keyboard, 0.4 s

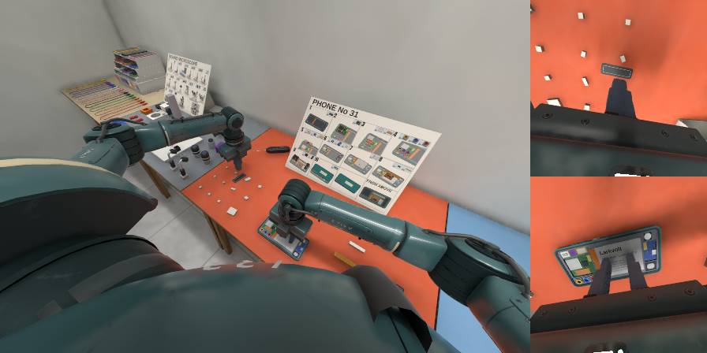R 68 534 245, 0 100 0, 79 0 -61, 25. L -107 495 515, 0 100 0, 71 0 71, 0. Base. Head 28 47. Camera 559, 0 73 68, 100 0 0

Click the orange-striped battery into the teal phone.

R> a1 f8 w1 i1
